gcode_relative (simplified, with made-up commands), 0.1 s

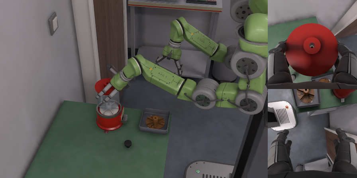R 392 -171 193, 18 14 -97, 98 -14 16, 126, tips 18 -74 147, 18 74 147, -18 74 147, -18 -74 147. L 646 45 204, 59 -16 -79, -26 -97 0, 116, tips 19 65 147, 18 -67 147, -18 -60 147, -18 58 148. Base. Camera 289 1171 1212, 15 -75 -65, -98 -19 -1

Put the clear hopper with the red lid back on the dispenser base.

T2 G91 G1 X0.0 Y0.5 Z-6.8 A0.0 B0.0 C0.0 S101.1
